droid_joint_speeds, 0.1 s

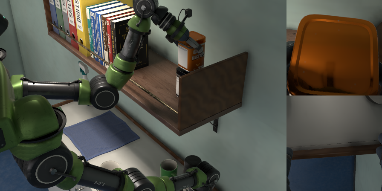R joints 0 39 37 0 -116 0, 601 -221 944, 0 0 -100, 100 0 0, 126, tips 0 -75 146, 12 74 147, -12 74 147. L joints -23 71 87 -156 106 -65, 722 -52 1606, 66 1 -75, 0 -100 -1, 67, tips 0 42 145, 12 -41 146, -12 -42 146. Torso joints 816. Camera -108 -958 2173, 48 70 -53, 82 -57 -2

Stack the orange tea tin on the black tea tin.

[0.00, 0.01, -0.02, 0.00, 0.01, 0.00, 0.00, 0.000, 0.000, 0.000, 0.000, 0.000, 0.000, 0.000, 0.000, 0.000, 0.00, 0.00, 0.01, 0.00, 0.01, 0.00, 0.59, 0.000, 0.000, 0.000, 0.000, 0.000, 0.000, 0.000, 0.000, 0.000, 0.000]
